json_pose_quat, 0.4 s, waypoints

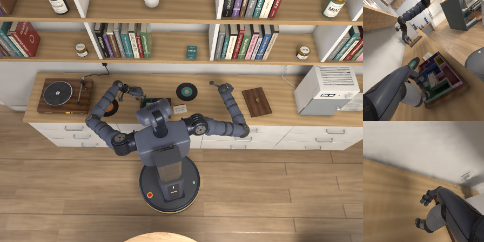R 401 -559 103, -1 2 -100, 66 -75 -2, 40, tips 15 19 124, 23 75 125, 7 74 126, -10 40 66, -22 39 59. L 518 65 102, -3 -16 -99, 26 95 -16, 11, tips 15 -34 124, 24 -60 125, 6 -60 125, -10 -41 66, -21 -39 59. Base. Camera -514 47 1829, 41 -12 -91, -28 -96 0
{"right": {"position": [0.401, -0.559, 0.103], "rotation": [0.010, -0.937, -0.350, 0.000], "gripper": 0.040, "thumb": [0.015, 0.019, 0.124], "index": [0.023, 0.075, 0.125], "middle": [0.007, 0.074, 0.126], "ring": [-0.010, 0.040, 0.066], "little": [-0.022, 0.039, 0.059]}, "left": {"position": [0.518, 0.065, 0.102], "rotation": [0.005, -0.131, -0.988, 0.082], "gripper": 0.011, "thumb": [0.015, -0.034, 0.124], "index": [0.024, -0.060, 0.125], "middle": [0.006, -0.060, 0.125], "ring": [-0.010, -0.041, 0.066], "little": [-0.021, -0.039, 0.059]}, "base": [0.000, 0.000, 0.000]}

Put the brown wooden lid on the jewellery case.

{"right": {"position": [0.349, -0.700, 0.101], "rotation": [0.003, -0.962, -0.272, -0.002], "gripper": 0.041, "index": [0.023, 0.074, 0.126], "little": [-0.021, 0.039, 0.059]}, "left": {"gripper": 0.012, "index": [0.023, -0.060, 0.125], "little": [-0.022, -0.040, 0.058]}}
